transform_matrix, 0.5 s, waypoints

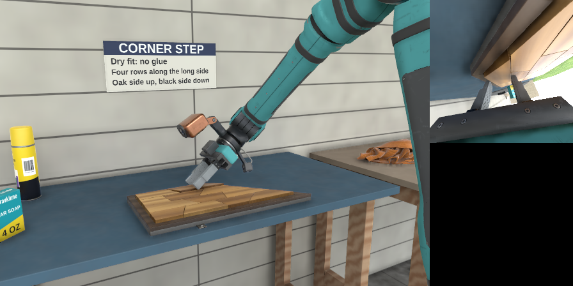R 566 378 38, -32 71 -63, -94 -33 10, 42. Camera -312 429 325, 97 -12 -20, -12 -99 -1
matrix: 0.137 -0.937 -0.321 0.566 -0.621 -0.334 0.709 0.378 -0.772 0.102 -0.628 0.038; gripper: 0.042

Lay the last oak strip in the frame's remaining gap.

matrix: 0.136 -0.937 -0.320 0.566 -0.623 -0.333 0.708 0.378 -0.770 0.103 -0.629 0.038; gripper: 0.058
